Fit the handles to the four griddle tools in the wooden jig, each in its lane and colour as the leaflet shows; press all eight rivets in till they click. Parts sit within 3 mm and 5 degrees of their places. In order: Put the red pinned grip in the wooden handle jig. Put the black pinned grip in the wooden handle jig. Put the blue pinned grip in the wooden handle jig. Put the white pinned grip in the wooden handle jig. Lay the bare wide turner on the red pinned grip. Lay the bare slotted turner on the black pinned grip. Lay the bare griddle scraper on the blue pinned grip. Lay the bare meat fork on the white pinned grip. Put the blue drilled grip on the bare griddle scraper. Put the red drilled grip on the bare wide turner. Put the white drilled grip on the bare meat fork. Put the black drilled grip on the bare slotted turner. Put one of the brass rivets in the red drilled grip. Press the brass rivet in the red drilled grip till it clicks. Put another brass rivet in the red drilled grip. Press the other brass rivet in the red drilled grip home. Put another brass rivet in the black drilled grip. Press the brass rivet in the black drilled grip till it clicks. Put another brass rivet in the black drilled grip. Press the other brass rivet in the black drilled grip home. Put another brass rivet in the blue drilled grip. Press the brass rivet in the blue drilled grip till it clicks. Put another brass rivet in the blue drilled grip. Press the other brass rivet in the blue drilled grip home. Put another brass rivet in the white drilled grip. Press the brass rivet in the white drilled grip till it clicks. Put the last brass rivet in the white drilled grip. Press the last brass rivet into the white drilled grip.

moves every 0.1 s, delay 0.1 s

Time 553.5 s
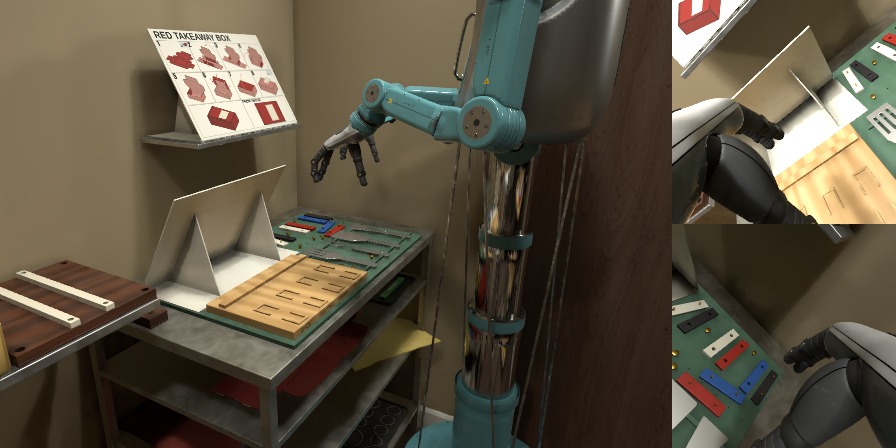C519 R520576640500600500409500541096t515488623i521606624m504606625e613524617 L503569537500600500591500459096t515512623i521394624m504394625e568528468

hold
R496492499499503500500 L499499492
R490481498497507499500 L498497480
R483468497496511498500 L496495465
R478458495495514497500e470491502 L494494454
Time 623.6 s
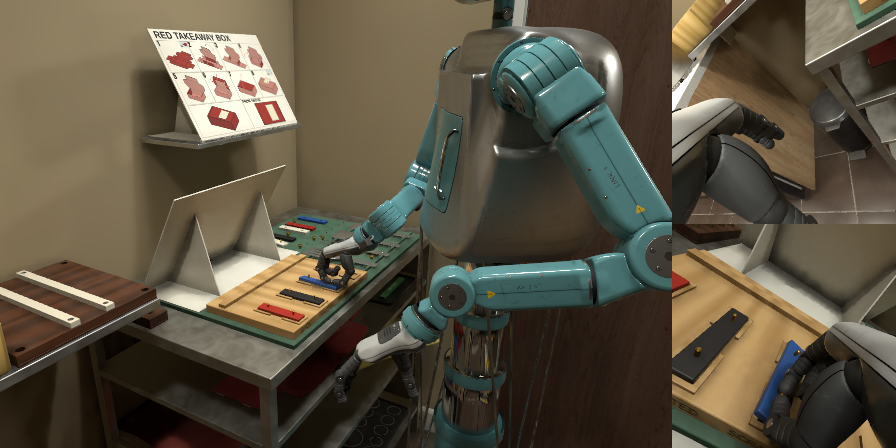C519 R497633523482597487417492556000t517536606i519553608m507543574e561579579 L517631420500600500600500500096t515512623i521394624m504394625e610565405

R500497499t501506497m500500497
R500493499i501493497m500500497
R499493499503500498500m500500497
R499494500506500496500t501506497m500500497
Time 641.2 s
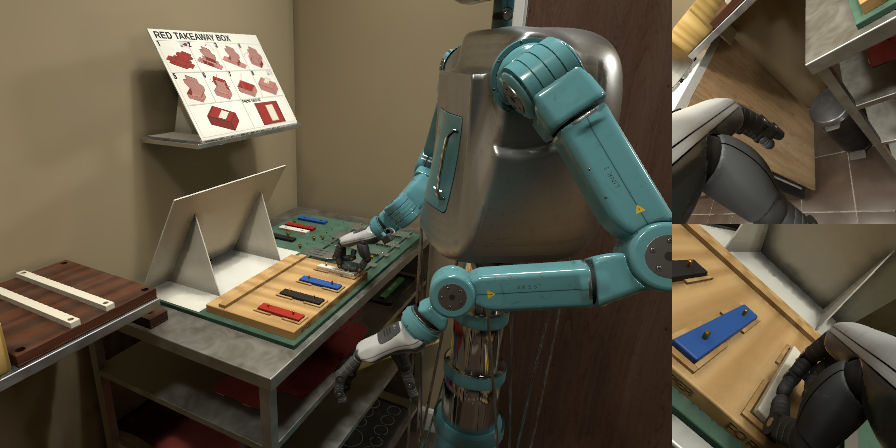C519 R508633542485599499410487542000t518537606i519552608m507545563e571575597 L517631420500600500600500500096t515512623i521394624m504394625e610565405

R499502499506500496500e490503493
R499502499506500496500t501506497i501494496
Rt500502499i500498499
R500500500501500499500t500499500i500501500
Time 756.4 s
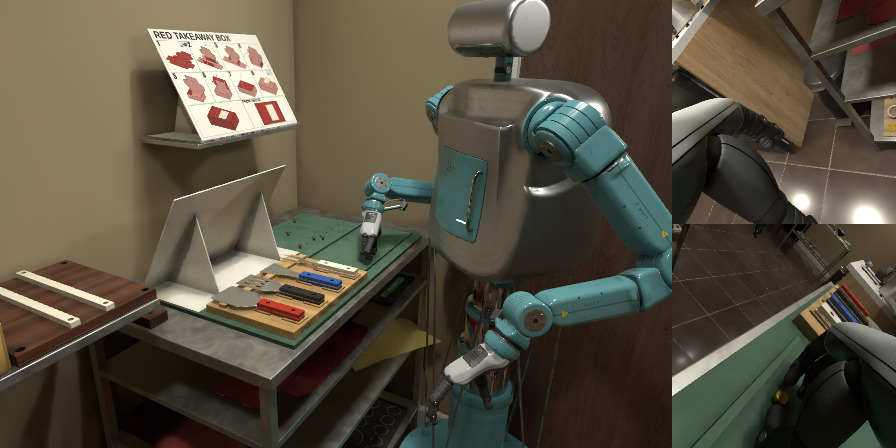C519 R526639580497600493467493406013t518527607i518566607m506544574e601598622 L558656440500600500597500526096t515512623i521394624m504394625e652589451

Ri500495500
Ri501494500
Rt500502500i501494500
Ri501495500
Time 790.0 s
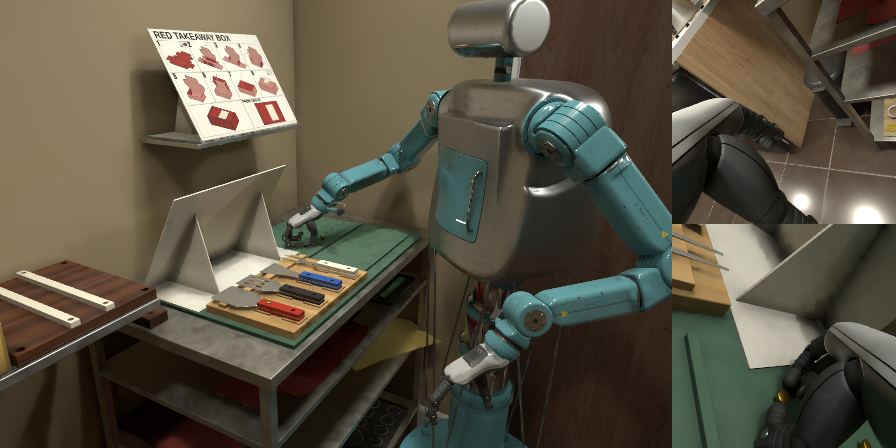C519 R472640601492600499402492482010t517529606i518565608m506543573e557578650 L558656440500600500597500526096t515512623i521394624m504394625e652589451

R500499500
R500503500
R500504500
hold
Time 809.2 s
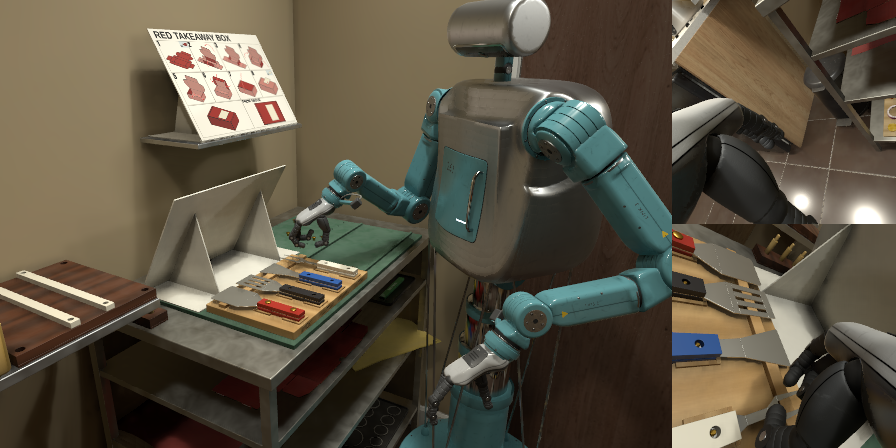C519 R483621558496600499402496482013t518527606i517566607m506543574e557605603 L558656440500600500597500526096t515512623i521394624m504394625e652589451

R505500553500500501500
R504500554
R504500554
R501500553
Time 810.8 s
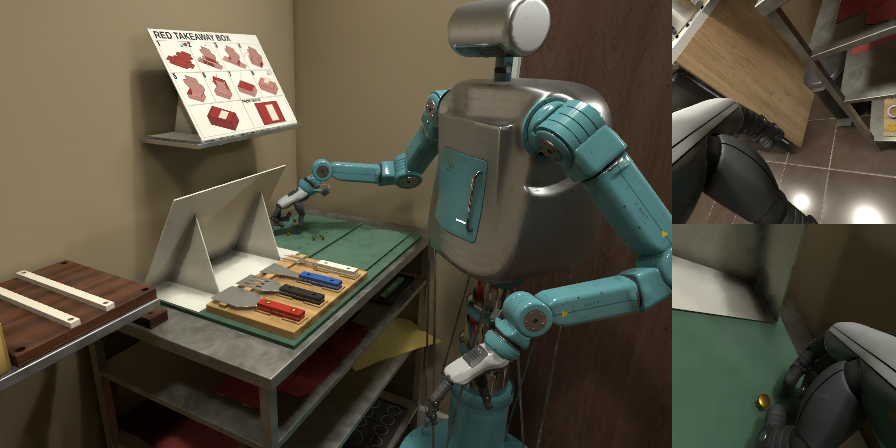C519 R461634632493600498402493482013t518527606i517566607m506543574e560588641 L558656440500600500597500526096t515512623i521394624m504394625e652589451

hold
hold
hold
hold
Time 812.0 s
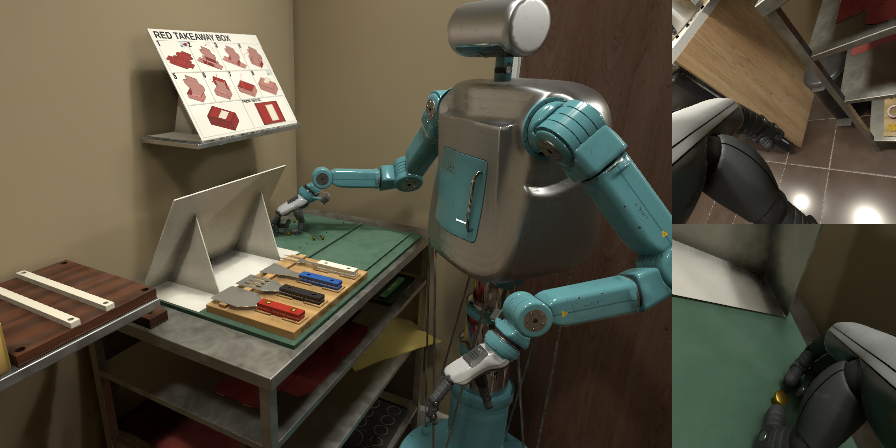C519 R461639630492600499402492482013t518527606i517566607m506543574e559590639 L558656440500600500597500526096t515512623i521394624m504394625e652589451

hold
R500502500
R500503500t500503500i500497500
Rt500505500i501495500
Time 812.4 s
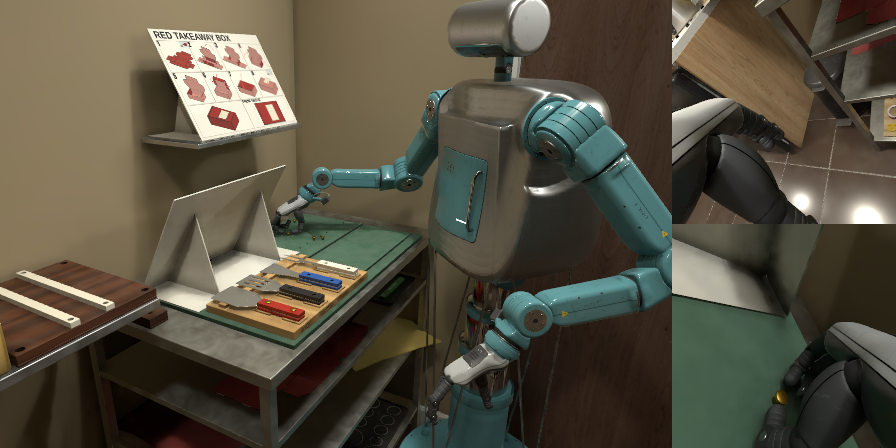C519 R461640630492600499402492482013t518527606i517566607m506543574e559590639 L558656440500600500597500526096t515512623i521394624m504394625e652589451

hold
Ri501495500
Rt500502500i500495500
Rt500502500i500495500
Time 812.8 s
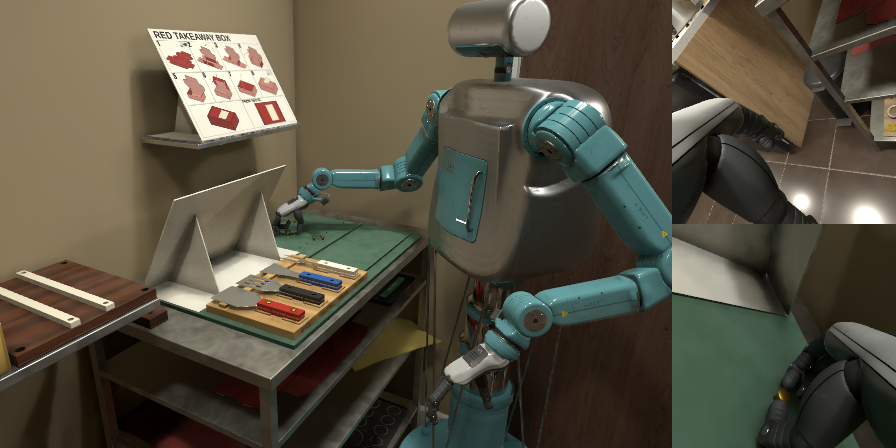C519 R461640630492600499402492482005t518532607i518560608m506543574e559590639 L558656440500600500597500526096t515512623i521394624m504394625e652589451

Rt500502500i500495500
Rt500499499i500499499
Rt500502498i500498498m500500498
Rm500500497
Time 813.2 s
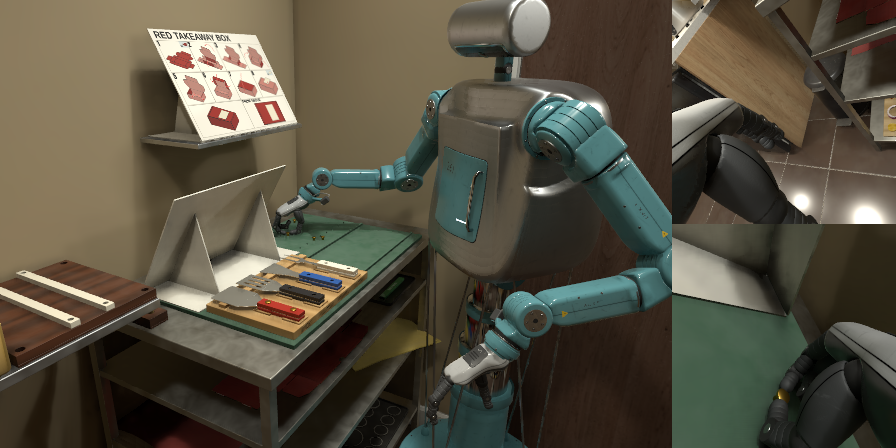C519 R461640630492600499402492482003t517532607i518558608m506543574e559590639 L558656440500600500597500526096t515512623i521394624m504394625e652589451

Rt501504499i501497499m500500497
Ri501496499m500500497
Rm500500497
Rt500503499m500500497
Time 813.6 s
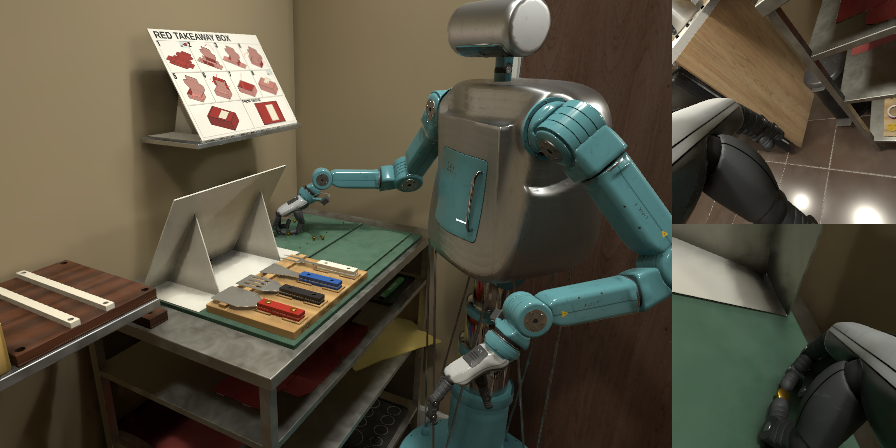C519 R461640630492600499402492482002t518533606i519557608m506544570e559590639 L558656440500600500597500526096t515512623i521394624m504394625e652589451

Rm500500497
Re500502497
Rm500500497e499510487
Re498517476
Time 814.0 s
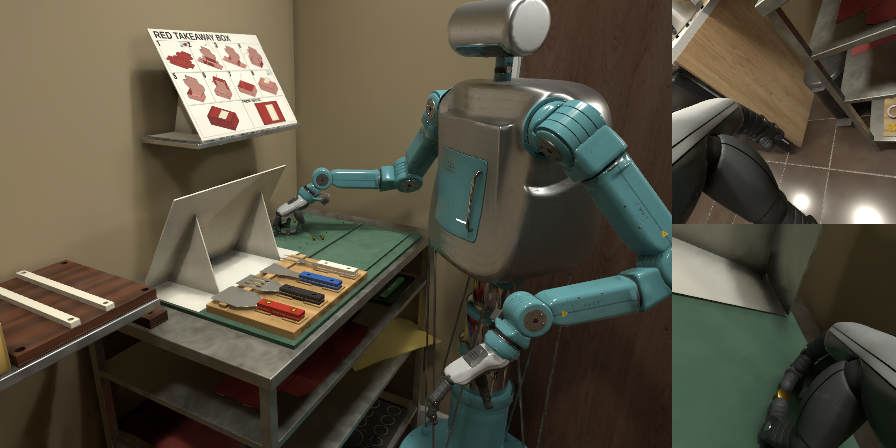C519 R461640630492600499402492482002t518534606i519557608m506544567e559590638 L558656440500600500597500526096t515512623i521394624m504394625e652589451

R500500500e496519470
Re494518467
Re492516466
Re490512467
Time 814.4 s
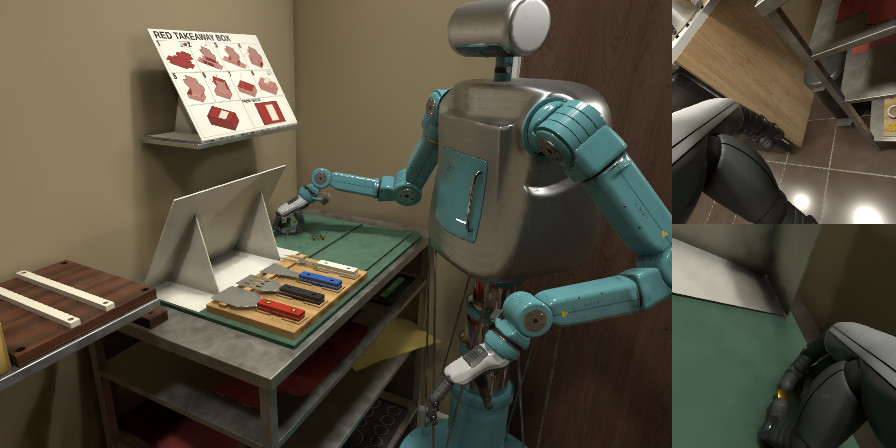C519 R461640630492600498402492482002t518534606i519557608m506544565e558597626 L558656440500600500597500526096t515512623i521394624m504394625e652589451

Re492507476
hold
hold
R501495499
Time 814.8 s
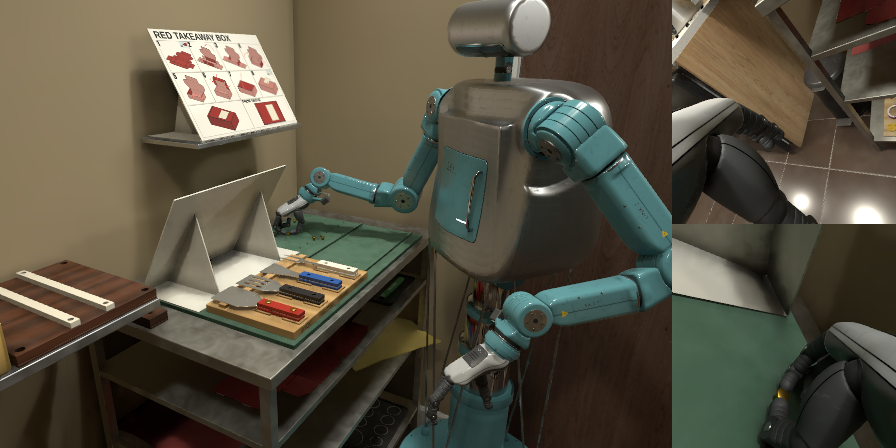C519 R461640630492600498402492482002t518534606i519557608m506544565e555601617 L558656440500600500597500526096t515512623i521394624m504394625e652589451

R502487498
R505474494
R509464489
R516464480501500500500
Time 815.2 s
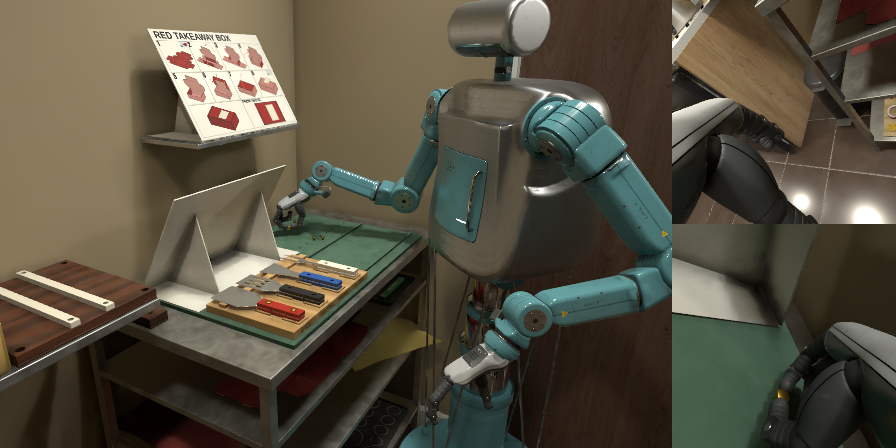C519 R462632628492600499402492482002t518534606i519557608m506544565e556601617 L558656440500600500597500526096t515512623i521394624m504394625e652589451

R523470471502500500500
R529482463502500500500e521511482
R532493458503500500500e527511479
R531500454504500500500e531508488
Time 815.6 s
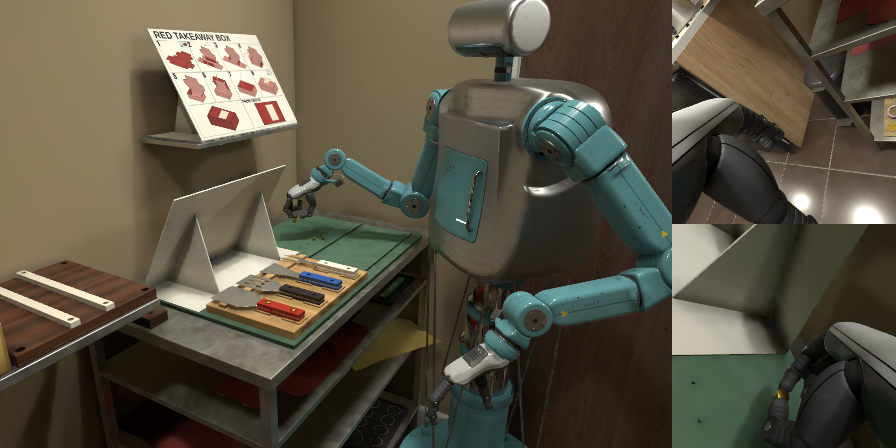C519 R473621615491600502402492482002t518534606i519557608m506544565e563604613 L558656440500600500597500526096t515512623i521394624m504394625e652589451

R527501452504500500500e527503497
R520501449503500500500e517502497
R513500447503499500500e505501496
R504500445503499500500e491501495
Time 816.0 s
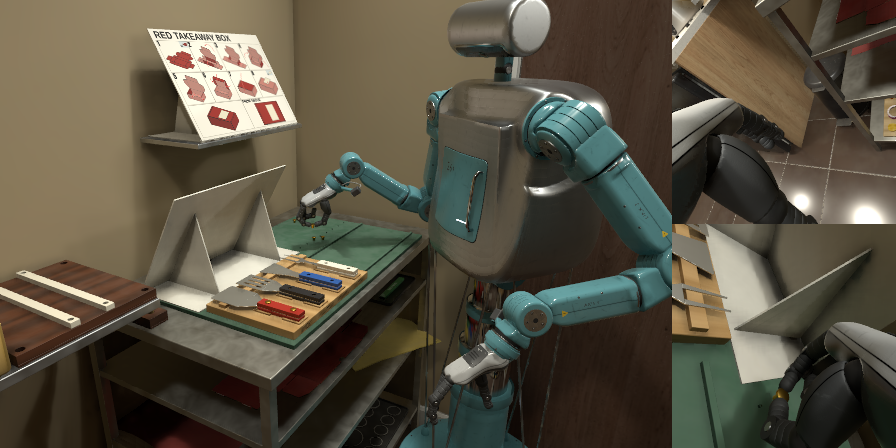C519 R483621594490599508402492482002t518534606i519557608m506544565e574606610 L558656440500600500597500526096t515512623i521394624m504394625e652589451

R497500445503500500500e480500491
R492501445503500500500e473500487
R490500445503500501500e469498485
R490500445503499501500e464495486
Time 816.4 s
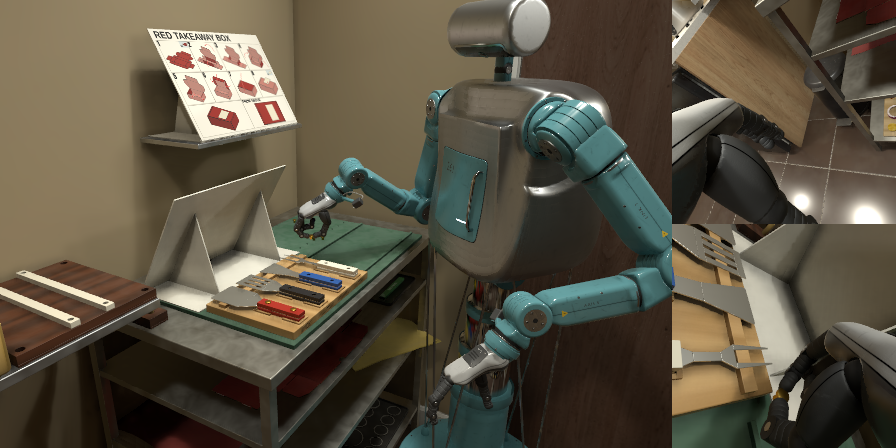C519 R482621571490599513402493482002t518534606i519557608m506544565e567606606 L558656440500600500597500526096t515512623i521394624m504394625e652589451

R490500445503499500500e460492486
R490500446503500500500e458489483
R490500445502500500500e458486479
R491500445502499500500e459483475
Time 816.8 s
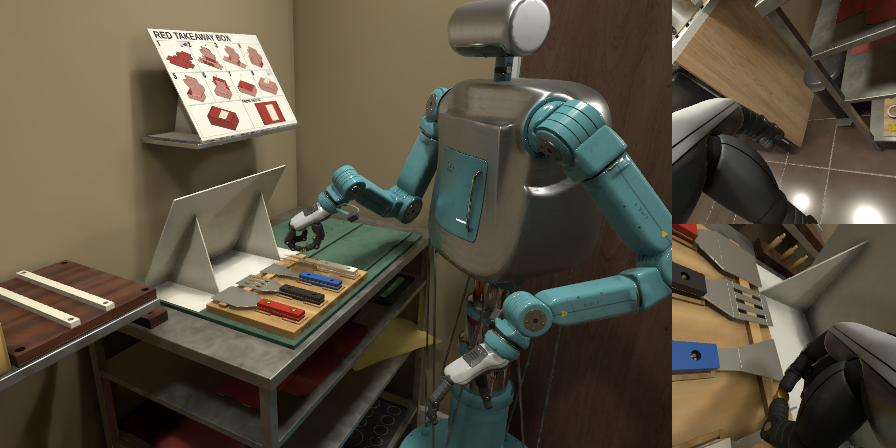C519 R478621547489598519402493481002t518534606i519557608m506544565e550603598 L558656440500600500597500526096t515512623i521394624m504394625e652589451

R490500446503499501500e466482468
R490504447503500501500e479484459
R491508449502500501500e489487455
R494512460e495490465
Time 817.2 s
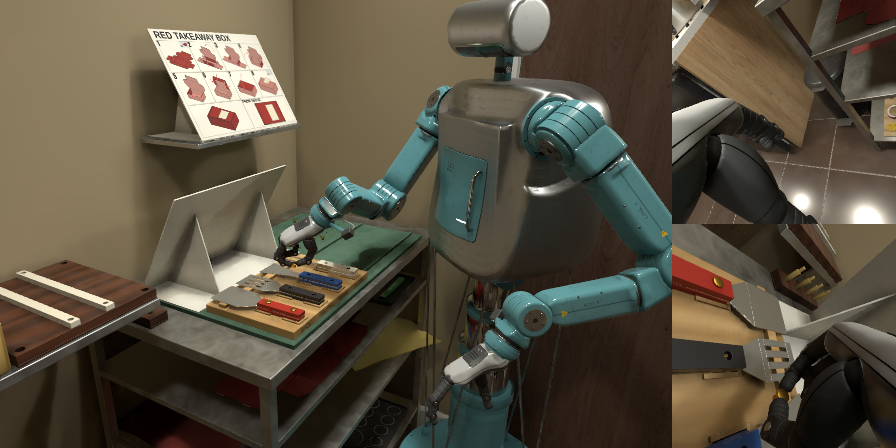C519 R474622527488597523402493481002t518534606i519557608m506544565e536596584 L558656440500600500597500526096t515512623i521394624m504394625e652589451

R496514473500499500500e495492479
R498510487e497495491
R499503496
hold
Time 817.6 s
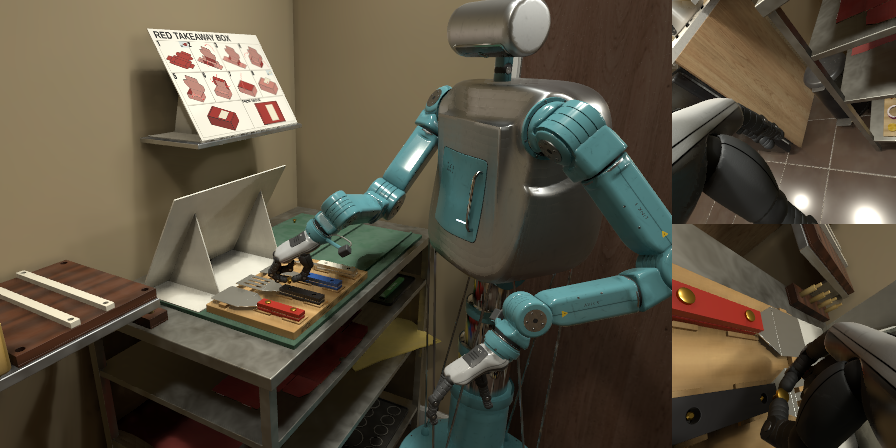C519 R472627514488596524402493480002t518534606i519557608m506544565e534592573 L558656440500600500597500526096t515512623i521394624m504394625e652589451

hold
R500505499500500499500
R500508498501501498500e496496497
R501506498501501498500e495496498
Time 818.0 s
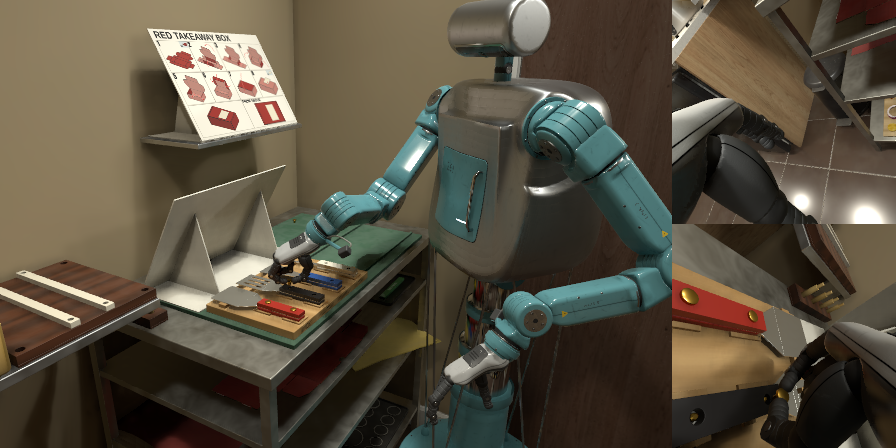C519 R472628514489596524402494480002t518534606i519557608m506544565e534592573 L558656440500600500597500526096t515512623i521394624m504394625e652589451

R500502500
hold
hold
hold
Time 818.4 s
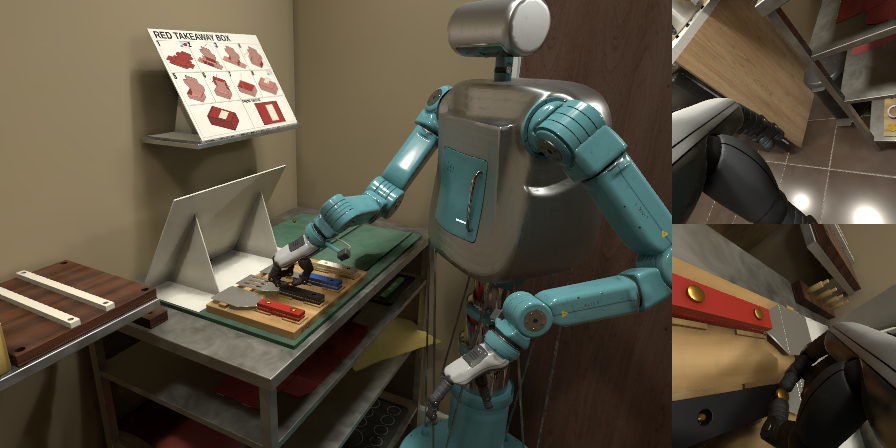C519 R472629514490596525402495481002t518534606i519557608m506544565e533591572 L558656440500600500597500526096t515512623i521394624m504394625e652589451

R500501499501500500500e496497501
R500502499e494496502
Re495497503
R500501500
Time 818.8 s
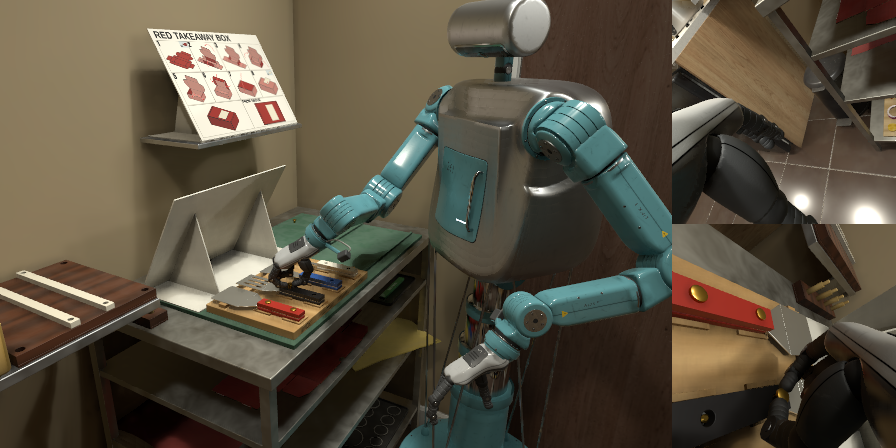C519 R472630514490596526402495481002t518534606i519557608m506544565e531590573 L558656440500600500597500526096t515512623i521394624m504394625e652589451

R500500499499500500500
R500500499496499499500
R500501500491500498500
R500501502488500498500
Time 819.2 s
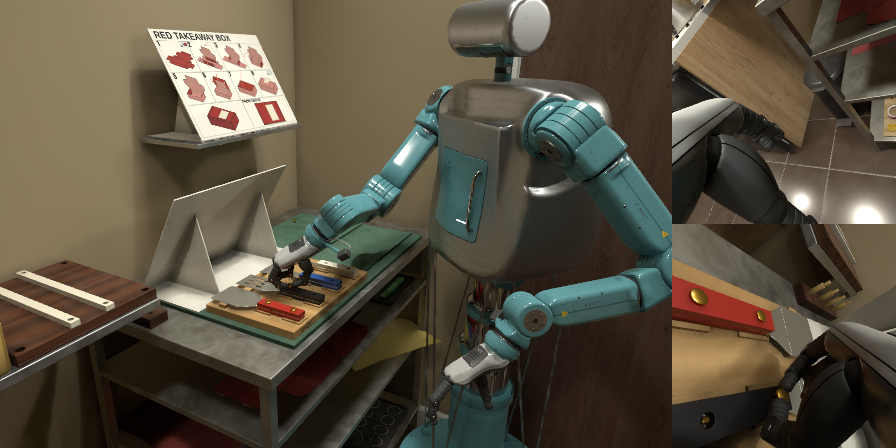C519 R472630513491597522402495481002t518534606i519557608m506544565e531590574 L558656440500600500597500526096t515512623i521394624m504394625e652589451

R500501502486500498500
R499501502487500498500
R499501502490500498500
R500501501
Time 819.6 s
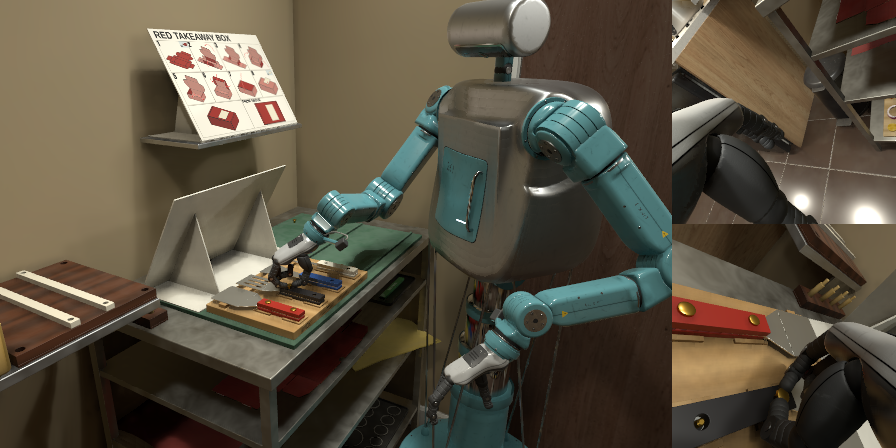C519 R472630513494600505402495482002t518534606i519557608m506544565e533593580 L558656440500600500597500526096t515512623i521394624m504394625e652589451

hold
hold
hold
Rt501501499i500498499
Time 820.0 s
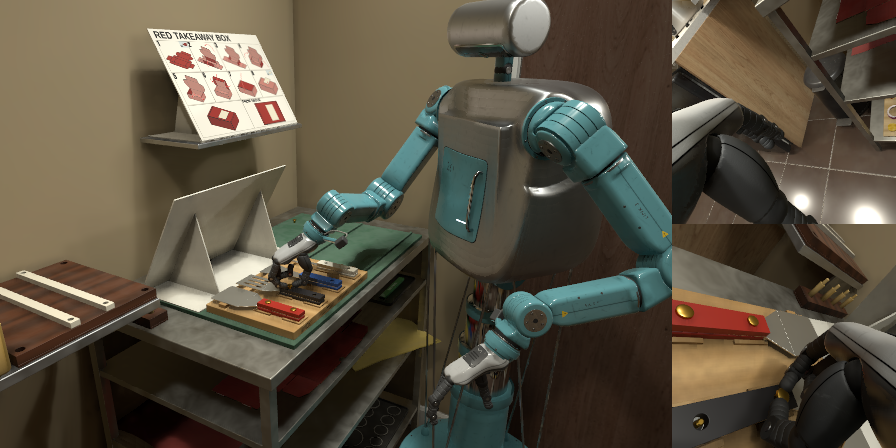C519 R472631513495600501402495482002t518534606i519557608m506544565e533594582 L558656440500600500597500526096t515512623i521394624m504394625e652589451

Rt500499500i500499500
Ri500501500
Rt499498500i500502500
Rt500498500i500503500
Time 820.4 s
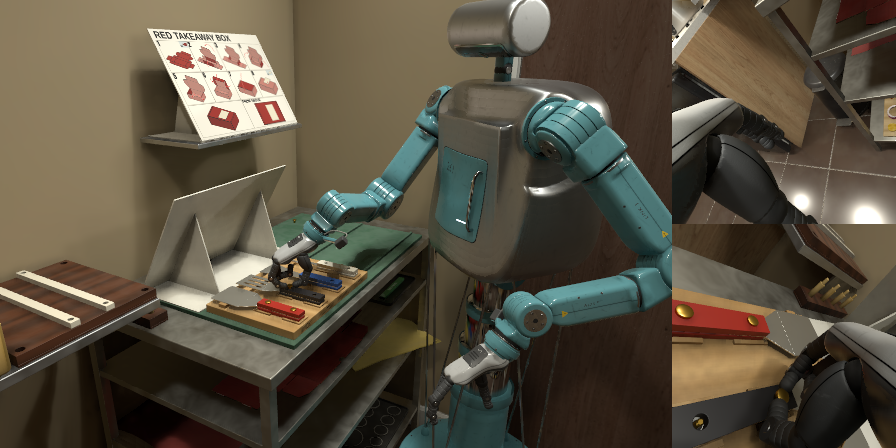C519 R472630513495600501402495482003t518532607i519558608m506544565e533594582 L558656440500600500597500526096t515512623i521394624m504394625e652589451

Rt500497501i500503500
Rt500495500i499506499m500500504
Rm500500506
Rt500496500i499503500m500500506
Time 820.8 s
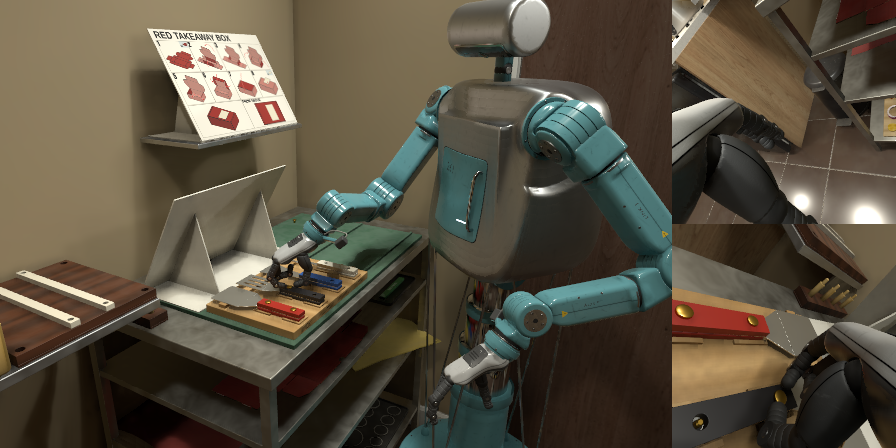C519 R472630513495600501402495482010t518529607i518563608m506543567e533594582 L558656440500600500597500526096t515512623i521394624m504394625e652589451

Rt500499500m500500505
Rm500500504
hold
hold
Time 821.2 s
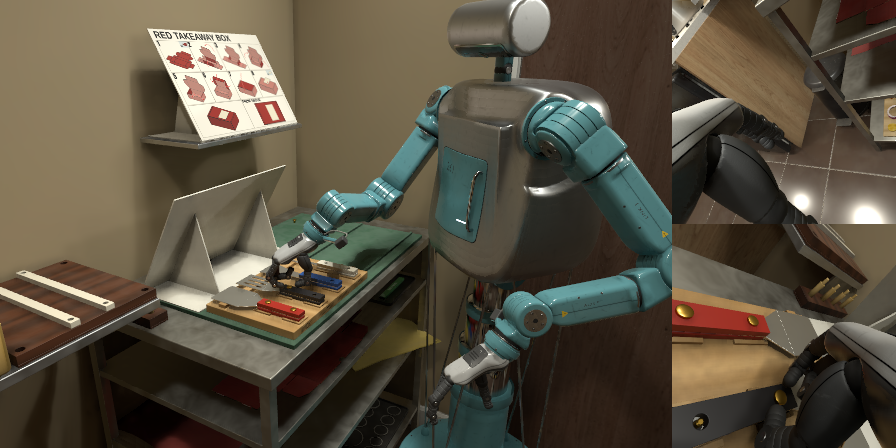C519 R472630513495600501402495482012t518527606i518565608m506543573e533594582 L558656440500600500597500526096t515512623i521394624m504394625e652589451

R499493500499500497500t499501500
R499487500499500495500t499503500i500497500
R499490500500500496500t500505500i501495500
Ri501495500
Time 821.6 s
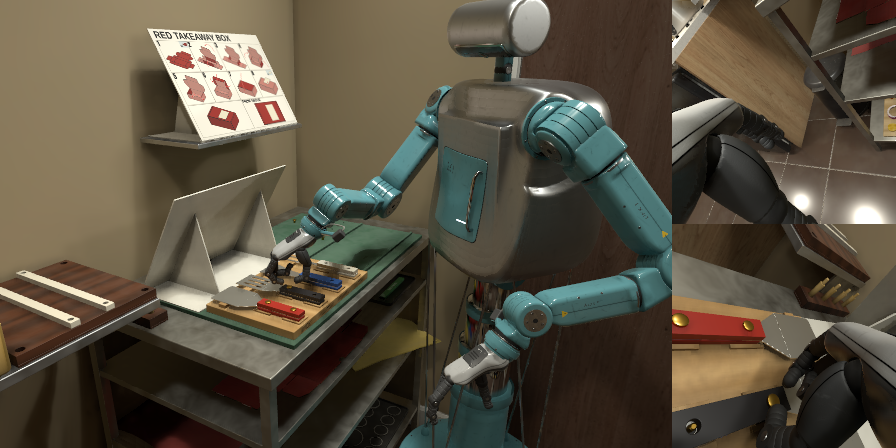C519 R472628513499600500402499482011t517528606i518565608m506543574e532593581 L558656440500600500597500526096t515512623i521394624m504394625e652589451

Rt501504500i501495500
Ri500495500
Rt500502500i500495500
Rt500502500i501495500
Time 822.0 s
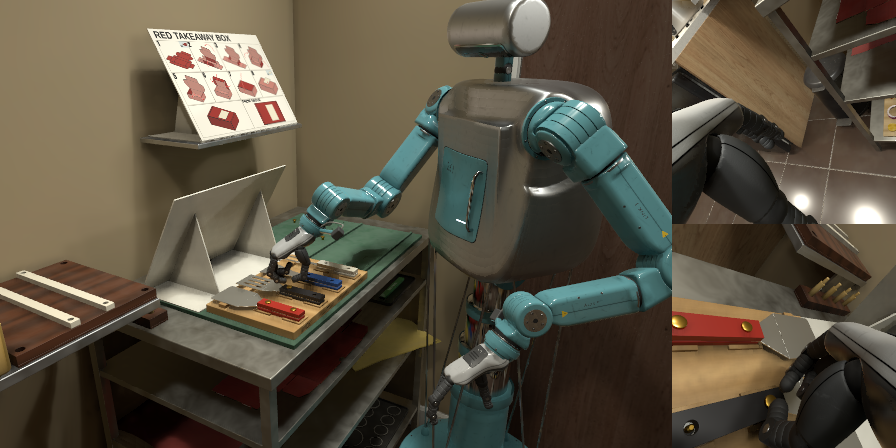C519 R472627513500600500402500482002t518533607i518558608m506543574e532593581 L558656440500600500597500526096t515512623i521394624m504394625e652589451

Rt500503500i501495500
Rt500504500i501495500
hold
Rt500504500
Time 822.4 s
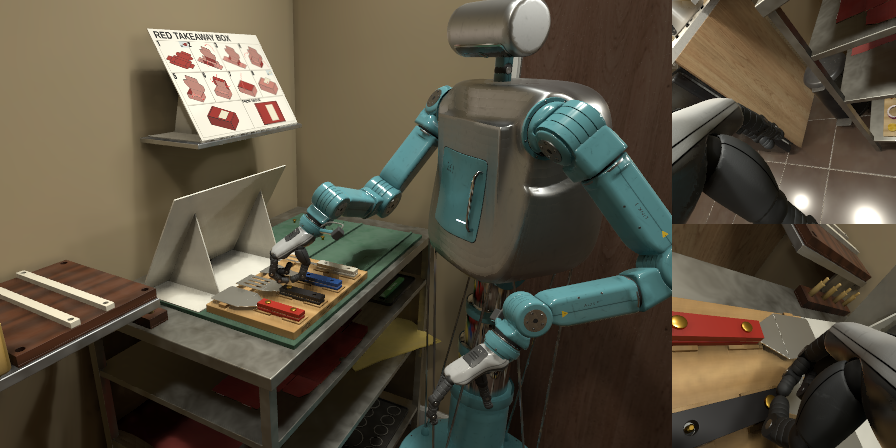C519 R472627513500600500402500482000t518536607i519552608m506543574e532593581 L558656440500600500597500526096t515512623i521394624m504394625e652589451

R501504500
R502508501t500504499i500500499
R502509501t500505499
R501507501t500502498i500497498m500500499
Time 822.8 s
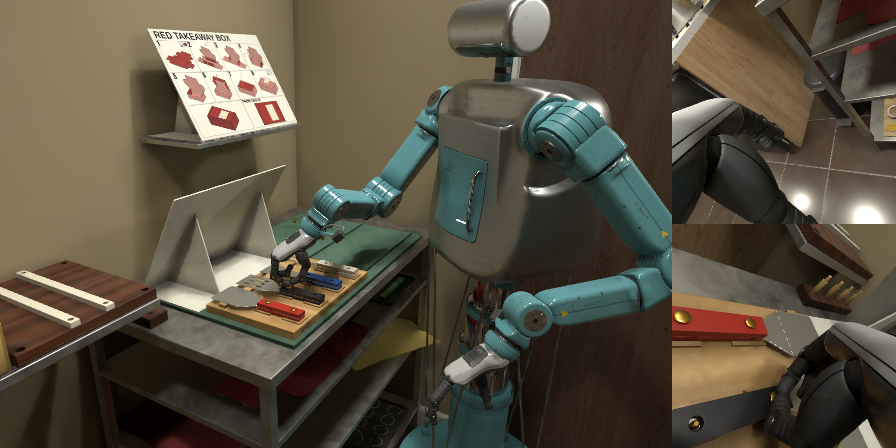C519 R473629513500600500402500482000t518539607i520552608m506543574e532593581 L558656440500600500597500526096t515512623i521394624m504394625e652589451

R500506500m500500497
R500507500t501505496i501493496
Rt502511493i502489493m500500497
Rt502513492i503488492m500500497
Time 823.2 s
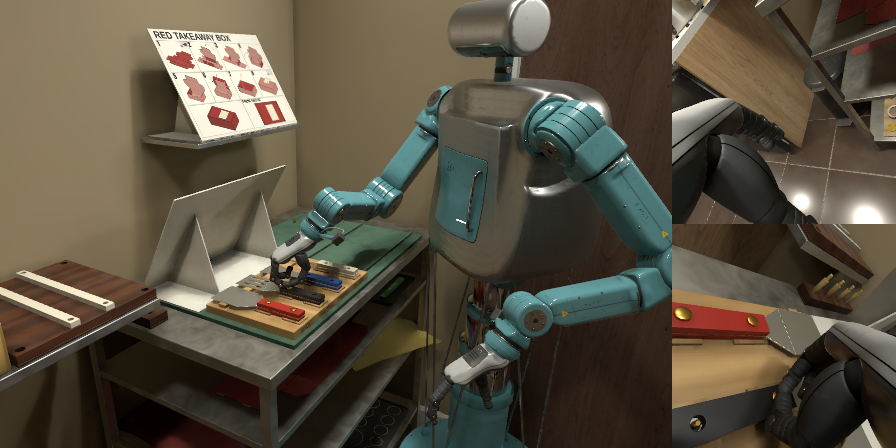C519 R472630513499600500402499482000t517540605i520550606m506543571e533593581 L559656440500600500597500526096t515512623i521394624m504394625e652589451

Rt502513493m500500497
Rm500500497
Rm500500497
Rm500500497
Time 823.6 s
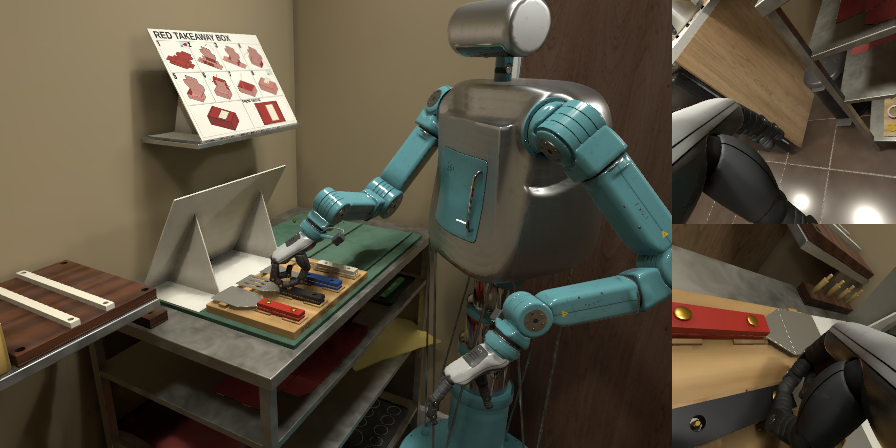C519 R472630513499600500402499482000t517540605i520550606m507544568e533593581 L558656440500600500597500526096t515512623i521394624m504394625e652589451

R502503501m500500497
R502493505m500500497
R503481511i502488493e495498511
R504476526t501507496i501495496m500500501
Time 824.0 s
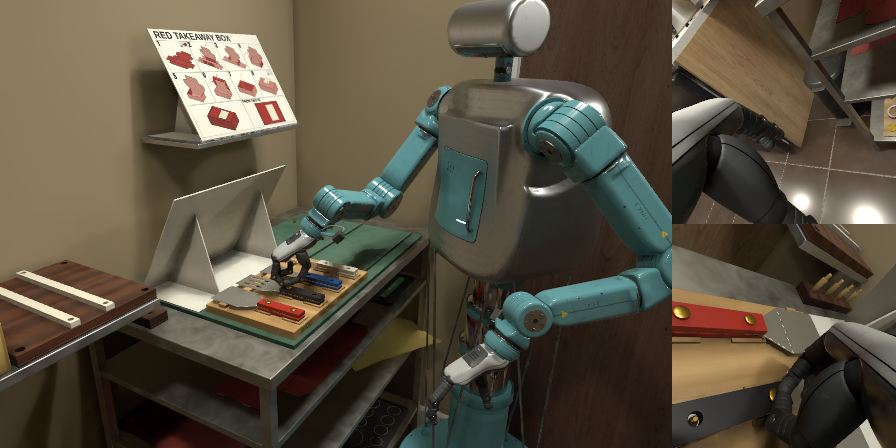C519 R473628515500600500402500482000t517540606i519550607m507544564e533594581 L558656440500600500597500526096t515512623i521394624m504394625e652589451

R506481540t500496500i499507499m500498504
R507490550500500501500t500489500i498516501m500500509
R507496553t500487501i498515501
R507500554
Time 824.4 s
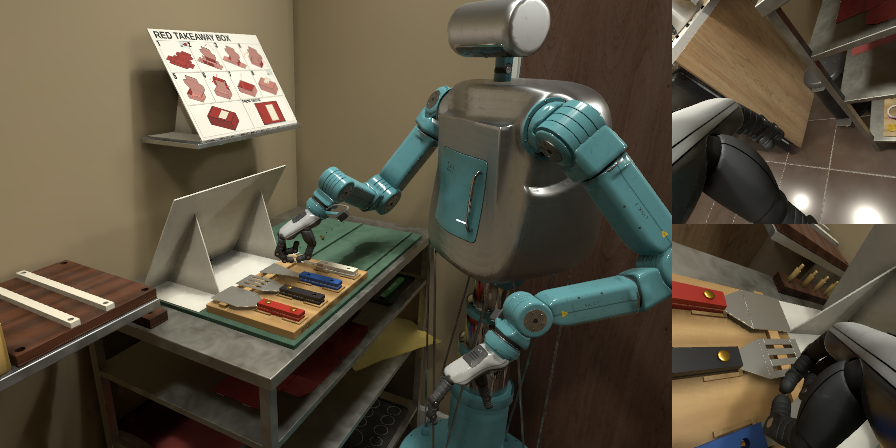C519 R475621532499600500402499482002t517534606i518560607m507543570e534595595 L558656440500600500597500526096t515512623i521394624m504394625e652589451

R508500554500500500500m499501503e515497550
R508500554e517493551
R507500554e519490550
R507501553500500501500e521486549
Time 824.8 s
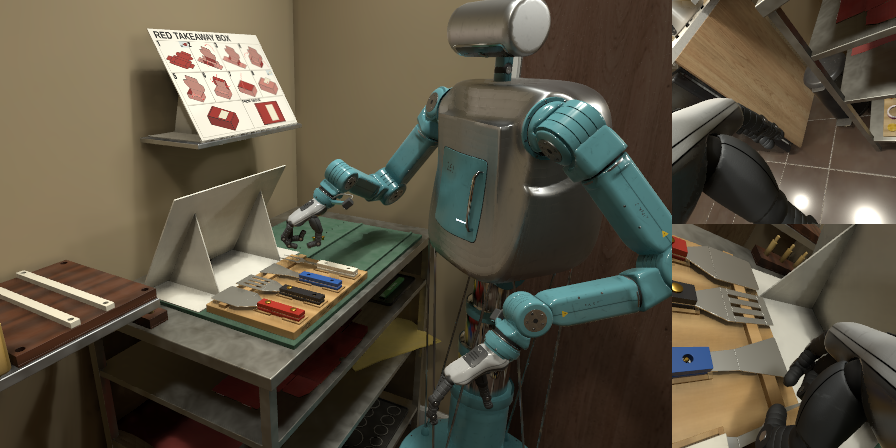C519 R478621556498600499402498482012t518527606i517566607m506544574e540594617 L558656440500600500597500526096t515512623i521394624m504394625e652589451

R507501549
R505500531
hold
R499500501
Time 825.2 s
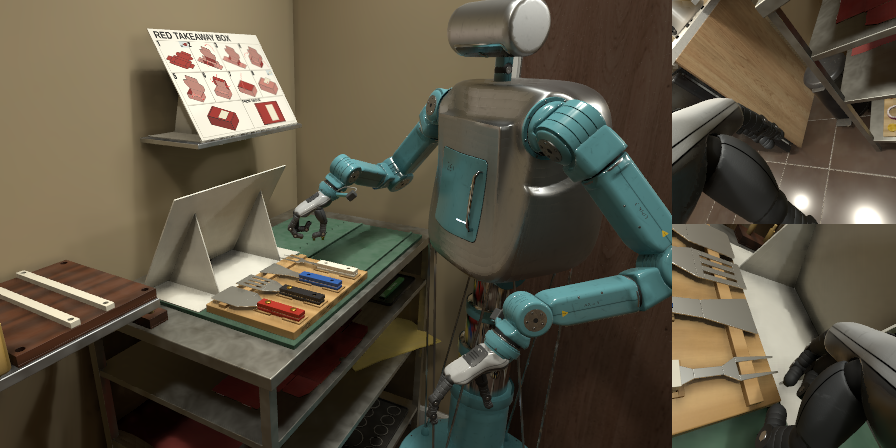C519 R481621572497600499402497482013t518527606i517566607m506544574e549588635 L559656440500600500597500526096t515512623i521394624m504394625e652589451

hold
R500500500
hold
Re504506494
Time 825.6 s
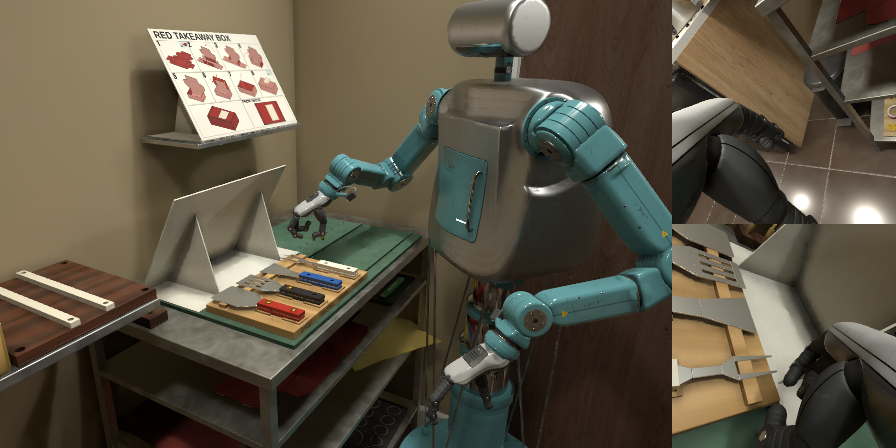C519 R481621572497600499402497482013t518527606i517566607m506544574e548588635 L558656440500600500597500526096t515512623i521394624m504394625e652589451

Re512516485
Re517523477
Re518524472
Re518522469
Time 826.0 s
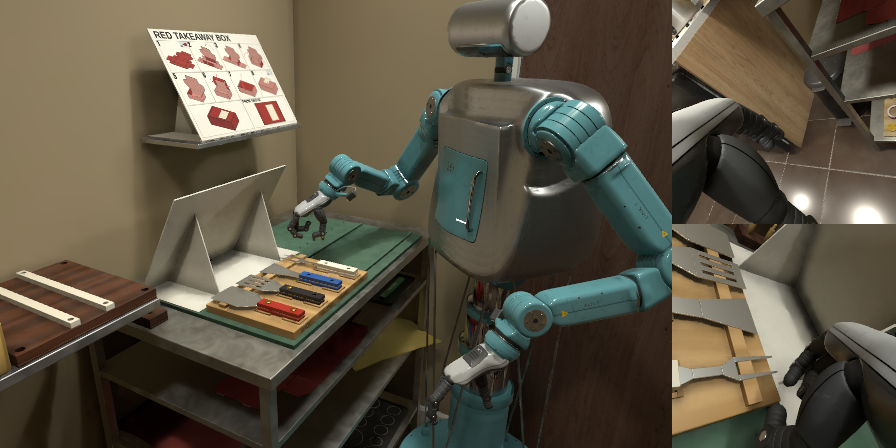C519 R481621572497600499402497482013t518527606i517566607m506544574e553594629 L558656440500600500597500526096t515512623i521394624m504394625e652589451

Re517520466
Re516518464
Re515516463
Re512511466
